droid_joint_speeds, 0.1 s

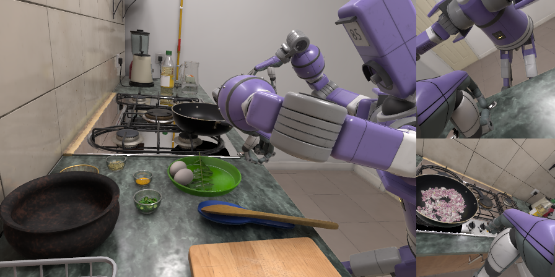R joints 120 59 -43 108 -106 104 -142, 519 -285 1081, 0 0 -100, 100 0 0, 96, tips 15 -12 123, 21 106 124, 4 106 125, -13 107 122. L joints 141 41 -104 97 140 -84 -87, 429 101 931, -3 1 -100, 75 66 -2, 0, tips 18 -36 107, 19 -54 108, 7 -44 67, -10 -42 59. Torso joints 308. Camera 345 802 1252, 30 -88 -35, -93 -36 10

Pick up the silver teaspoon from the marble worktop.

[0.02, -0.01, 0.01, -0.01, 0.01, 0.02, 0.00, 0.00, 0.000, 0.000, 0.000, 0.000, 0.000, 0.000, 0.000, 0.000, 0.000, 0.000, 0.000, 0.000, 0.24, 0.07, -0.20, -0.12, 0.20, 0.10, 0.51, 1.00, 0.000, -0.020, -0.008, 0.001, 0.012, -0.008, 0.000, 0.000, -0.020, 0.000, 0.000, -0.019, -0.007]
